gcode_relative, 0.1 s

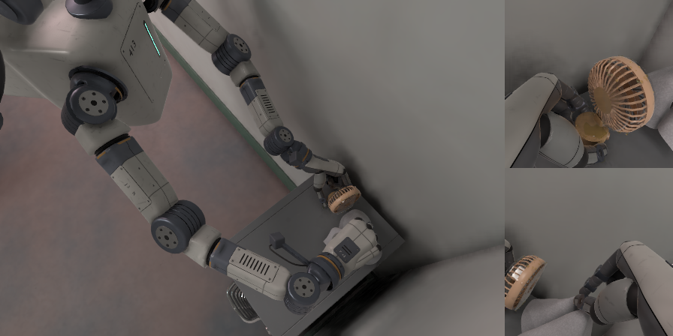R 601 -287 130, 38 42 -82, 56 60 57, 0, tips 19 38 125, 17 51 126, 6 45 63, -10 43 56, -22 42 51. L 567 -192 16, 34 -69 -64, -92 -39 -7, 25, tips 15 -18 124, 14 -71 125, 6 -45 62, -10 -43 56, -22 -42 51. Camera 440 -467 855, -12 38 -92, 99 13 -7

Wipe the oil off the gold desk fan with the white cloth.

T1 G91 G1 X-4.9 Y4.2 Z-1.0 A0.0 B0.0 C0.5 S0.0
T2 G91 G1 X0.0 Y0.0 Z0.0 A0.0 B0.0 C0.0 S9.5
